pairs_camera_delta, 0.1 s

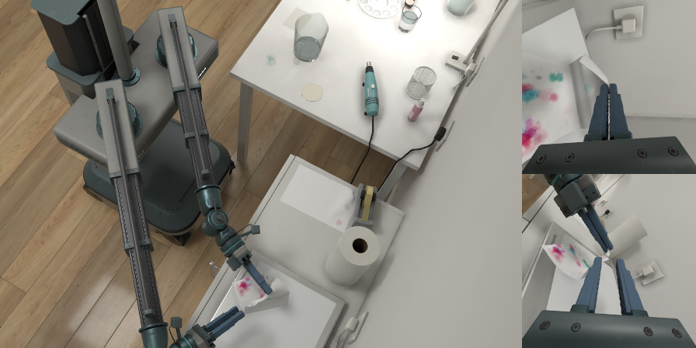R -65 374 1471, 79 -48 39, 51 15 -85, 23. L 18 322 1518, 63 77 -14, 16 -30 -94, 2. Camera 2423, 6 -42 -90

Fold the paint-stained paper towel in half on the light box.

R: position x=+4 y=-4 z=+4 rotation rx=-7.5 ry=+4.1 rz=-3.8 | L: position x=+0 y=+0 z=-1 grip=-2
